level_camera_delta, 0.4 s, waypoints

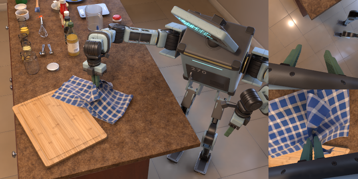R -159 1142 1265, 4 99 -12, 88 -9 -47, 6. L 466 1132 972, -18 98 9, 47 1 88, 60. Camera 1273, 2 68 73, 100 -3 0

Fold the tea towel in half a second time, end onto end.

R416517544481500493501 L500500500500500500499
